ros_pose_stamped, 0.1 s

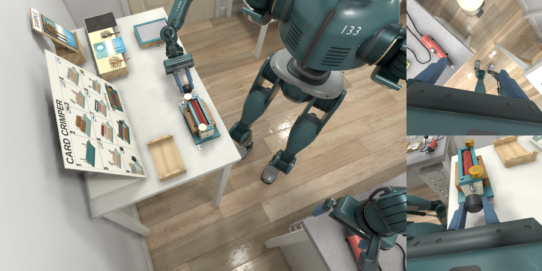R 312 -337 52, 44 74 -50, 86 -51 0, 33. L 498 299 202, 0 0 -100, 0 -100 0, 110. Base. Camera 761 78 832, -37 -27 -89, -61 79 1
right_pose: {position: {x: 0.3123, y: -0.3369, z: 0.0515}, orientation: {x: -0.753, y: -0.430, z: -0.432, w: 0.246}}
right_gripper: {position: 0.0326}
left_pose: {position: {x: 0.4983, y: 0.2989, z: 0.2024}, orientation: {x: 1.000, y: 0.000, z: 0.002, w: 0.001}}
left_gripper: {position: 0.1100}
base: {forward: 0.0000, left: 0.0000, turn_left: 0.000}

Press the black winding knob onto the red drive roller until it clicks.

right_pose: {position: {x: 0.3129, y: -0.3369, z: 0.0517}, orientation: {x: -0.753, y: -0.431, z: -0.432, w: 0.246}}
right_gripper: {position: 0.0007}
left_pose: {position: {x: 0.4984, y: 0.2989, z: 0.2025}, orientation: {x: 1.000, y: 0.000, z: 0.002, w: 0.001}}
